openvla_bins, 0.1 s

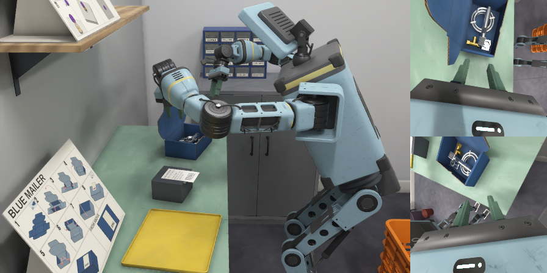R 43 -199 2012, -21 96 -17, -48 5 88, 40. L -116 -85 1681, 13 72 69, 95 11 -30, 40. Base. Camera 751, 0 -93 -37

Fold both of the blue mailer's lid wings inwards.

114 128 127 128 105 132 92 114 131 126 141 130 122 94 128 128 128
